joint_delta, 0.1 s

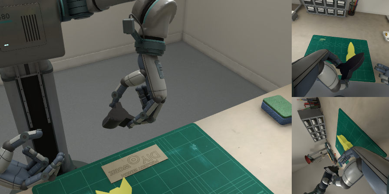R joints 63 41 115 76 141 50 -123, 658 -28 1002, 1 87 50, 50 43 -75, 46, tips 15 17 122, 23 78 122, 7 78 123, -8 31 78, -18 32 70. L joints 116 46 72 81 -47 -79 99, 635 142 1011, -13 -66 -74, -78 -39 49, 41, tips 15 -15 122, 23 -72 123, 6 -70 123, -8 -28 64, -17 -31 56. Torso joints 722. Camera 1103 -47 1405, -73 37 -57, 44 90 1

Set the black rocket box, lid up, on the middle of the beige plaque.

R497505503499500508494499t500500500i500500500m500499500r500500499l500500501 L503500491512450506447485t500485497i499510498m500510497r500500499l501500502
